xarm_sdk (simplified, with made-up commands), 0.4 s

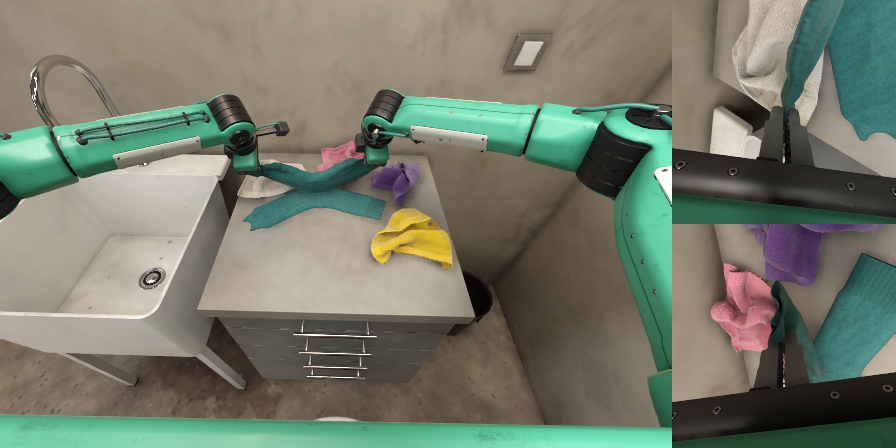R 776 -73 994, 50 7 -87, -86 -12 -50, 3. L 740 222 997, 49 6 -87, -86 -10 -49, 3. Base. Camera 136 2 1456, 66 1 -75, 2 -100 0
right.set_servo_cartesian([776.4, -73.0, 993.6, -150.0, 0.0, -82.2])
right.set_gripper_position(27)
left.set_servo_cartesian([739.6, 222.3, 996.9, -150.4, 0.0, -83.1])
left.set_gripper_position(26)
base.move(0.0, 0.0, 0.0)

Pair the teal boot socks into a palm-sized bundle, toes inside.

right.set_servo_cartesian([772.3, -73.7, 977.8, -149.9, -0.1, -82.2])
right.set_gripper_position(0)
left.set_servo_cartesian([735.7, 221.7, 980.3, -150.4, 0.0, -83.1])
left.set_gripper_position(7)
base.move(0.1, -0.1, 0.0)
